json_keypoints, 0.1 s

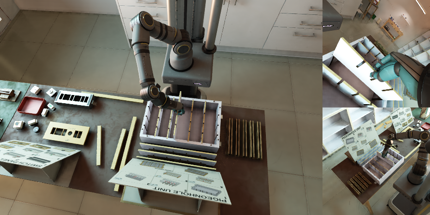R 416 27 148, -3 6 -100, 1 100 6, 0, tips 13 34 104, 18 46 105, 2 46 105. Base. Camera 877 96 1079, -45 -15 -88, -17 98 -8
{"arm": {"points": [418.8, 20.2, 267.6, 415.8, 16.9, 147.3, 415.9, 36.9, 148.4], "thumb": [12.6, 33.9, 104.1], "index": [17.6, 45.7, 105.3], "middle": [2.5, 46.4, 104.8]}, "base": [0.0, 0.0, 0.000]}

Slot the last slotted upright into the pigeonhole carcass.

{"arm": {"points": [414.9, 20.3, 262.4, 414.9, 17.1, 142.0, 415.0, 37.1, 143.1], "thumb": [17.8, 67.6, 83.2], "index": [15.8, 21.1, 90.6], "middle": [4.0, 35.1, 98.4]}}
